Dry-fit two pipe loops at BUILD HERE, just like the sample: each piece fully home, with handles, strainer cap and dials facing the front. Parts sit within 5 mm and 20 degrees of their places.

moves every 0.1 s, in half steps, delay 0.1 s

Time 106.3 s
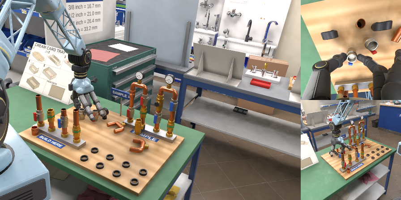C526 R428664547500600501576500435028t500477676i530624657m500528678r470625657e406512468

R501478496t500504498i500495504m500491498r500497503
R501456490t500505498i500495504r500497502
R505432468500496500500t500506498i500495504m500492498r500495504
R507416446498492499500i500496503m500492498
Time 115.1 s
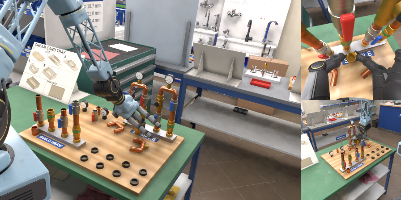C526 R500659522548576544567500426034t500470676i530626656m500527678r470625657e421504463

Rt500504500
Rt500505500
Rt500505500
Rt500505500
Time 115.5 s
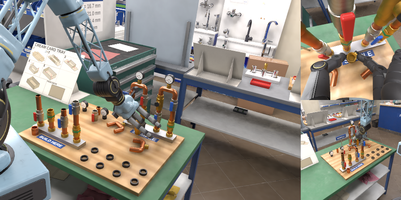C526 R500659522548576544567500426030t500475676i530624657m500528678r470624658e421504463

Rt500505500
Rt500502500
Rt500506498i500499501m500489497r500499501
Rt500514494i500496504m500476491r500496504
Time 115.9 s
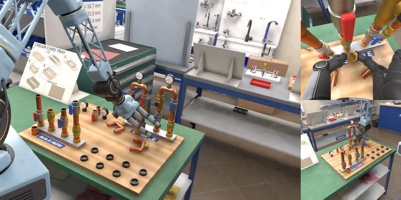C526 R500659522548576544567500426026t500478676i530624658m500527678r470624658e421504463

Rt500513494i500491507m500478492r500491507
R499496498t500513495i500491507m500481494r500491507
R496484486498500499500i500492506r500492506
R491468473496496499500i500492506r500492506
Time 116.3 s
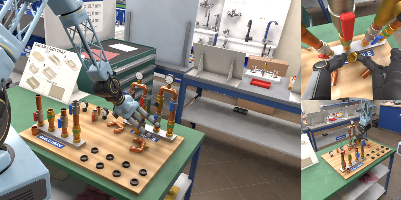C526 R500658521548576543567499426022t500479675i530615665m500525678r470615665e420503462

R479446457487486494500i500492505r500492505
R469430448476476489500t500514495i500492505m500478492r500492505
R459430453463464485500t500516494i500493504m500474490r500493504
R459438461455456483500t500519492i500492504m500470487r500492504
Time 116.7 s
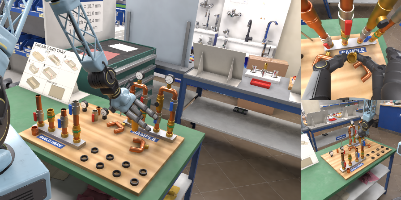C526 R494645511547579539579483441022t500480675i530606671m500525678r470605671e412490453

R464448471453454483500t500522491i500493504m500466485
R469454479454454485500t500524489i500494503m500462482r500494503
R471462484456454487500t500527487i500495502m500459479r500494503
R475466487457454490500
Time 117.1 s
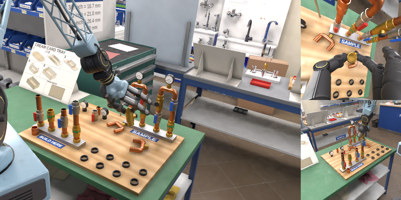C526 R487636506545585528589460480021t500480675i530598675m500524677r470598675e403483444

R474468489461456491500i500497501
R474468489462456493500
R476470489462456493500e524470465
R476470489462456495500e530472467
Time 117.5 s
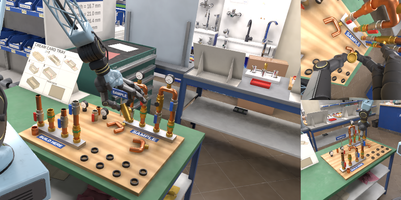C526 R481629503542589518586454523021t500480675i530595676m500524677r470595676e405476437

R474470489461454497500e532472468
R472468490461452497500e536474469
R472468490461450499500e538476469
R470468489460448503500
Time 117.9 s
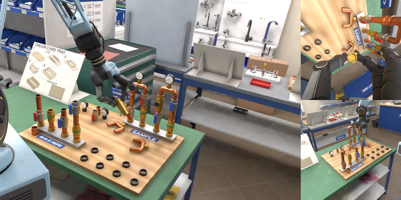C526 R475623500541591508569464563021t500480675i530595676m500524677r470595676e411470430

R467468491457446504500
R465466490457444506500
R463466492456442508500
R462468489456440510500
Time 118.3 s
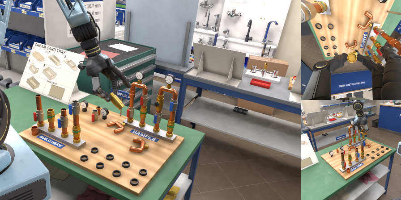C526 R468616498537593495535491593021t500480675i530595676m500525677r470595676e418467425

R461468491457440513500
R461468491458440515500
R460470493460442518500
R460472493460444518500
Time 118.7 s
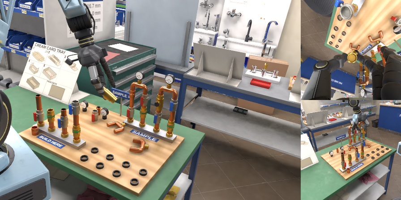C526 R459609495534593482490522597021t500480675i530595676m500525677r470595676e423466423

R462474495462446518500
R462476493463450521500
R464478494467452522500
R464480496469454522500
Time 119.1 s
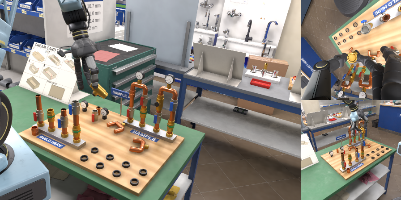C526 R451603494530591470450542576021t500480675i530595676m500525677r470595676e425467424

R463482498469454522500
R463484498471456523500
R463486498470458525500
R463486498470456525500
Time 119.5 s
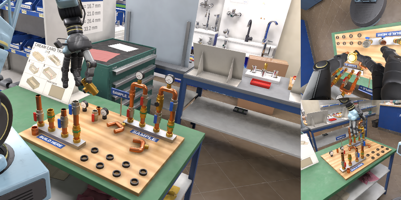C526 R443599493527588460422544544021t500480675i530595676m500525677r470595676e427469427

R461490499471456527500
R456492502470456531500
R449500504468454532500
R443510509469454535500
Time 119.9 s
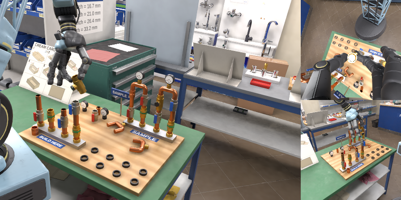C526 R434598493524583450405530504021t500480675i530595676m500525677r470595676e430474433

R442534515469454537500
R446554520471458536500
R460566524480468528500
R475564522489482518500
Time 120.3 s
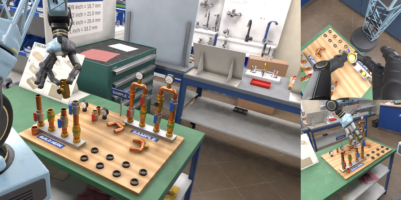C526 R422608497522578441405504470021t500480675i530595676m500525677r470595676e432486447

R490552514493492509500
R497538510
R498520506
R498504499502500501500
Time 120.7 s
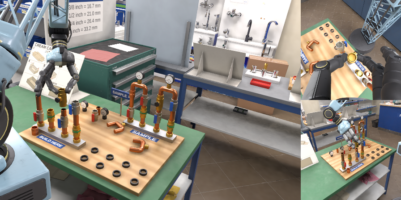C526 R421617499521576439406499467021t500480675i530595676m500525677r470595676e433493454

R501498498
hold
hold
R502502501
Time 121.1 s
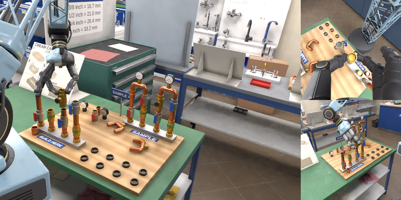C526 R421617499521577439406499467021t500480675i530595676m500525677r470595676e433493453

R504506499
R506510502
R506510502
R504508501499500502500
